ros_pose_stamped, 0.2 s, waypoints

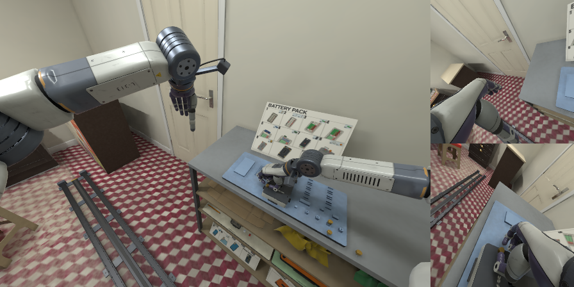R 480 -334 39, -1 0 -100, 86 51 -1, 8, tips 18 31 106, 18 64 108, 7 44 74, -10 40 66, -21 39 60. L 589 -40 341, 0 0 -100, -100 0 0, 96, tips 15 12 123, 21 -106 124, 4 -106 125, -13 -107 122, -28 -104 102. Base. Camera 135 -20 560, 79 -18 -58, -23 -97 0
right_pose: {position: {x: 0.4796, y: -0.3342, z: 0.0388}, orientation: {x: -0.494, y: -0.869, z: 0.001, w: 0.007}}
right_gripper: {position: 0.0079}
right_thumb: {thumb_x: 0.0177, thumb_y: 0.0306, thumb_z: 0.1061}
right_index: {index_x: 0.0179, index_y: 0.0636, index_z: 0.1076}
right_middle: {middle_x: 0.0067, middle_y: 0.0435, middle_z: 0.0739}
right_ring: {ring_x: -0.0096, ring_y: 0.0404, ring_z: 0.0660}
right_little: {little_x: -0.0212, little_y: 0.0388, little_z: 0.0596}
left_pose: {position: {x: 0.5888, y: -0.0397, z: 0.3412}, orientation: {x: -0.707, y: 0.707, z: 0.000, w: 0.000}}
left_gripper: {position: 0.0960}
left_thumb: {thumb_x: 0.0150, thumb_y: 0.0120, thumb_z: 0.1231}
left_index: {index_x: 0.0211, index_y: -0.1057, index_z: 0.1242}
left_middle: {middle_x: 0.0040, middle_y: -0.1062, middle_z: 0.1253}
left_ring: {ring_x: -0.0126, ring_y: -0.1069, ring_z: 0.1215}
left_little: {little_x: -0.0282, little_y: -0.1044, little_z: 0.1022}
base: {forward: 0.0000, left: 0.0000, turn_left: 0.000}

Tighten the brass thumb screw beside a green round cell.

right_pose: {position: {x: 0.4782, y: -0.3359, z: 0.0388}, orientation: {x: -0.494, y: -0.869, z: 0.002, w: 0.008}}
right_thumb: {thumb_x: 0.0178, thumb_y: 0.0307, thumb_z: 0.1061}
right_index: {index_x: 0.0172, index_y: 0.0629, index_z: 0.1084}
right_middle: {middle_x: 0.0066, middle_y: 0.0439, middle_z: 0.0735}
right_little: {little_x: -0.0210, little_y: 0.0388, little_z: 0.0597}
left_pose: {position: {x: 0.5889, y: -0.0396, z: 0.3412}, orientation: {x: -0.707, y: 0.707, z: 0.000, w: 0.000}}
